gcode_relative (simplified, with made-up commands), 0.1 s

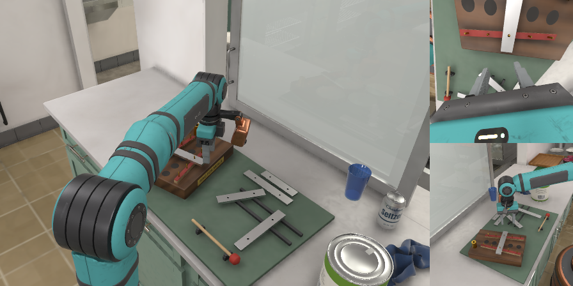R 590 277 133, 0 0 -100, 85 52 0, 53. Camera -77 -397 865, 58 56 -59, 70 -71 1

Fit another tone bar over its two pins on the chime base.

G91 G1 X1.8 Y-22.3 Z-5.0 A0.2 B0.6 C4.0 S52.8
